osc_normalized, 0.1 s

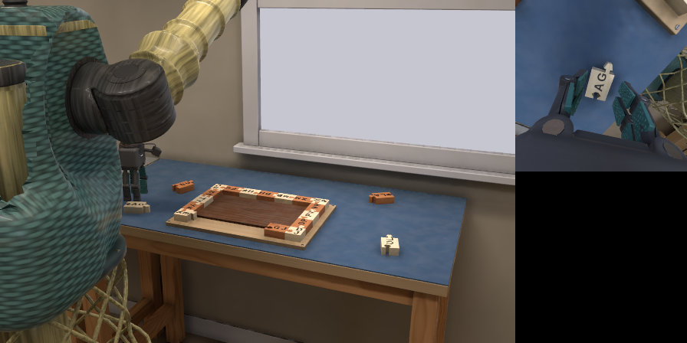R 571 97 64, -1 0 -100, -98 -19 1, 55. Base. Camera -841 -752 678, 90 29 -33, 30 -95 -1

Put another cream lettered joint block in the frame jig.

[-0.001, 0.006, -0.016, 0.000, 0.000, 0.000, 0.02, 0.000, 0.000, 0.000]
